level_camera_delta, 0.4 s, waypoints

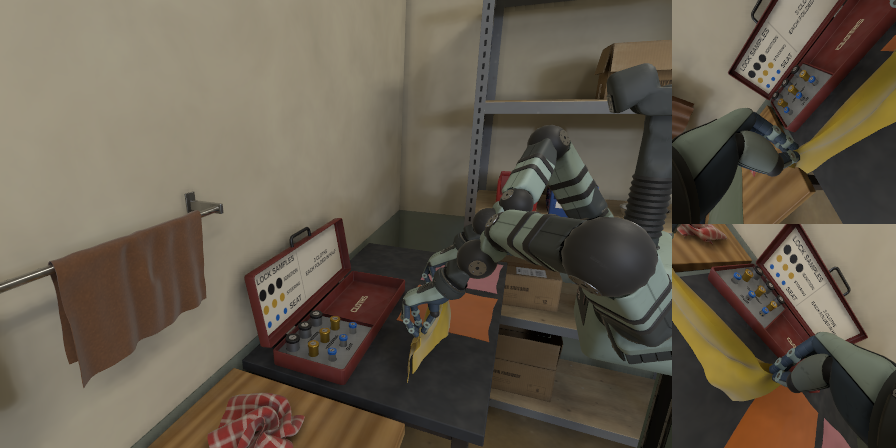R 250 455 887, 0 100 0, -91 0 42, 0, tips 9 37 103, 18 41 105, 3 57 104, -11 43 102. L 164 456 715, -2 100 1, 91 2 -42, 0, tips 11 -28 103, 17 -38 104, 4 -43 104, -11 -39 103. Base. Camera 616, -1 30 95, 100 2 0

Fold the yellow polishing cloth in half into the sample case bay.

R500499500500500500501t507519491i498485493m500497499r500500500 L500500500500500500501t504475488i498515492m500504498r501501499
